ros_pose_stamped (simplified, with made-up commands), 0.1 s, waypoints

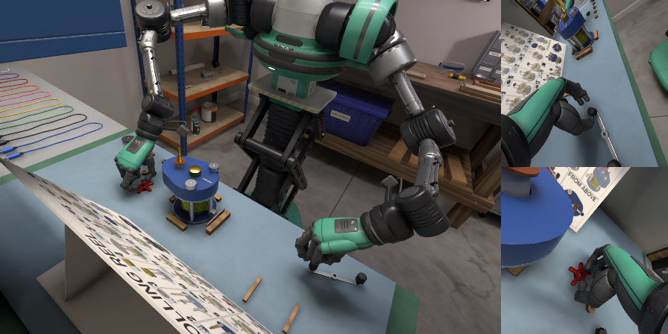R 557 -140 21, 0 1 -100, 100 8 0, 14, tips 17 26 106, 18 66 108, 7 43 68, -10 41 61, -21 40 56. L 485 350 69, 3 -1 -100, -33 94 -2, 32, tips 15 -23 124, 24 -70 125, 6 -70 125, -10 -40 66, -21 -39 60. Base. Camera 857 358 525, -70 -38 -60, -56 82 12
right_pose: {position: {x: 0.5572, y: -0.1397, z: 0.0213}, orientation: {x: -0.678, y: -0.735, z: -0.004, w: 0.004}}
right_gripper: {position: 0.0135}
right_thumb: {thumb_x: 0.0174, thumb_y: 0.0260, thumb_z: 0.1064}
right_index: {index_x: 0.0176, index_y: 0.0657, index_z: 0.1080}
right_middle: {middle_x: 0.0065, middle_y: 0.0434, middle_z: 0.0685}
right_ring: {ring_x: -0.0099, ring_y: 0.0405, ring_z: 0.0614}
right_little: {little_x: -0.0210, little_y: 0.0397, little_z: 0.0557}
left_pose: {position: {x: 0.4850, y: 0.3501, z: 0.0693}, orientation: {x: -0.169, y: 0.986, z: -0.006, w: 0.015}}
left_gripper: {position: 0.0321}
left_thumb: {thumb_x: 0.0149, thumb_y: -0.0233, thumb_z: 0.1238}
left_index: {index_x: 0.0239, index_y: -0.0703, index_z: 0.1250}
left_middle: {middle_x: 0.0059, middle_y: -0.0704, middle_z: 0.1249}
left_ring: {ring_x: -0.0097, ring_y: -0.0398, ring_z: 0.0658}
left_little: {little_x: -0.0214, little_y: -0.0388, little_z: 0.0598}
base: {forward: 0.0000, left: 0.0000, turn_left: 0.000}

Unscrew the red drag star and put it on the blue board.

right_pose: {position: {x: 0.5571, y: -0.1398, z: 0.0279}, orientation: {x: -0.678, y: -0.735, z: -0.004, w: 0.004}}
right_gripper: {position: 0.0210}
right_thumb: {thumb_x: 0.0163, thumb_y: 0.0222, thumb_z: 0.1064}
right_index: {index_x: 0.0167, index_y: 0.0718, index_z: 0.1079}
right_middle: {middle_x: 0.0065, middle_y: 0.0433, middle_z: 0.0727}
right_ring: {ring_x: -0.0099, ring_y: 0.0405, ring_z: 0.0628}
right_little: {little_x: -0.0210, little_y: 0.0397, little_z: 0.0572}
left_pose: {position: {x: 0.4851, y: 0.3499, z: 0.0695}, orientation: {x: -0.169, y: 0.986, z: -0.006, w: 0.016}}
left_gripper: {position: 0.0319}
left_thumb: {thumb_x: 0.0150, thumb_y: -0.0232, thumb_z: 0.1238}
left_index: {index_x: 0.0239, index_y: -0.0695, index_z: 0.1250}
left_middle: {middle_x: 0.0059, middle_y: -0.0712, middle_z: 0.1249}
left_ring: {ring_x: -0.0098, ring_y: -0.0399, ring_z: 0.0651}
left_little: {little_x: -0.0216, little_y: -0.0388, little_z: 0.0596}
base: {forward: -0.0002, left: -0.0001, turn_left: 0.000}
